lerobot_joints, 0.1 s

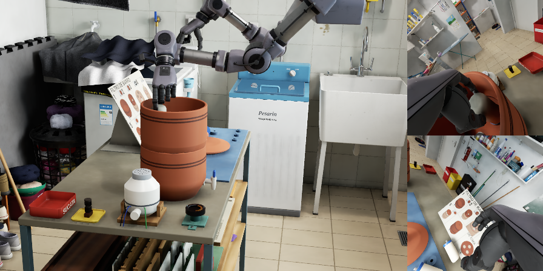R joints 18 26 112 37 -90 -6, 531 -349 385, 0 0 -100, 94 34 -1, 67, tips 15 6 124, 24 87 126, 5 87 125, -11 40 66, -27 38 59. L joints 35 -9 61 -44 -100 92, 578 295 293, -1 -1 -100, 5 -100 1, 26, tips 15 -18 124, 23 -74 126, 5 -45 63, -12 -43 56, -28 -40 51. Torso joints 743. Base. Camera 344 2094 754, 5 -96 -29, -100 -5 2
{"right_j1.pos": 17.6, "right_j2.pos": 26.5, "right_j3.pos": 111.7, "right_j4.pos": 36.6, "right_j5.pos": -90.2, "right_j6.pos": -6.5, "right_grip.pos": 69, "right_thumb_x.pos": 15.2, "right_thumb_y.pos": 5.8, "right_thumb_z.pos": 124.3, "right_index_x.pos": 24.2, "right_index_y.pos": 87.3, "right_index_z.pos": 125.5, "right_middle_x.pos": 5.0, "right_middle_y.pos": 87.3, "right_middle_z.pos": 125.4, "right_ring_x.pos": -11.3, "right_ring_y.pos": 40.3, "right_ring_z.pos": 65.8, "right_little_x.pos": -27.0, "right_little_y.pos": 37.5, "right_little_z.pos": 59.0, "left_j1.pos": 35.5, "left_j2.pos": -9.0, "left_j3.pos": 60.7, "left_j4.pos": -44.2, "left_j5.pos": -100.1, "left_j6.pos": 91.5, "left_grip.pos": 27, "left_thumb_x.pos": 14.7, "left_thumb_y.pos": -17.8, "left_thumb_z.pos": 124.3, "left_index_x.pos": 22.9, "left_index_y.pos": -73.7, "left_index_z.pos": 125.6, "left_middle_x.pos": 5.0, "left_middle_y.pos": -44.5, "left_middle_z.pos": 62.8, "left_ring_x.pos": -11.7, "left_ring_y.pos": -42.6, "left_ring_z.pos": 55.8, "left_little_x.pos": -27.8, "left_little_y.pos": -40.2, "left_little_z.pos": 51.0, "t1.pos": 743.3, "forward.pos": 0.0, "left.pos": 0.0, "turn_left.pos": 0.0}

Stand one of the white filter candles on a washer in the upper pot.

{"right_j1.pos": 17.6, "right_j2.pos": 26.5, "right_j3.pos": 111.8, "right_j4.pos": 36.7, "right_j5.pos": -90.3, "right_j6.pos": -6.4, "right_grip.pos": 69, "right_thumb_x.pos": 15.4, "right_thumb_y.pos": 5.8, "right_thumb_z.pos": 124.3, "right_index_x.pos": 24.1, "right_index_y.pos": 87.6, "right_index_z.pos": 125.5, "right_middle_x.pos": 5.0, "right_middle_y.pos": 87.3, "right_middle_z.pos": 125.4, "right_ring_x.pos": -11.6, "right_ring_y.pos": 40.8, "right_ring_z.pos": 65.4, "right_little_x.pos": -27.3, "right_little_y.pos": 37.5, "right_little_z.pos": 59.1, "left_j1.pos": 32.6, "left_j2.pos": -9.1, "left_j3.pos": 65.5, "left_j4.pos": -44.6, "left_j5.pos": -96.0, "left_j6.pos": 82.9, "left_grip.pos": 12, "left_thumb_x.pos": 21.4, "left_thumb_y.pos": -56.1, "left_thumb_z.pos": 111.5, "left_index_x.pos": 19.8, "left_index_y.pos": -36.0, "left_index_z.pos": 110.3, "left_middle_x.pos": 5.0, "left_middle_y.pos": -44.6, "left_middle_z.pos": 62.7, "left_ring_x.pos": -11.6, "left_ring_y.pos": -42.6, "left_ring_z.pos": 55.7, "left_little_x.pos": -27.6, "left_little_y.pos": -40.4, "left_little_z.pos": 51.0, "t1.pos": 743.1, "forward.pos": 0.0, "left.pos": 0.0, "turn_left.pos": 0.0}
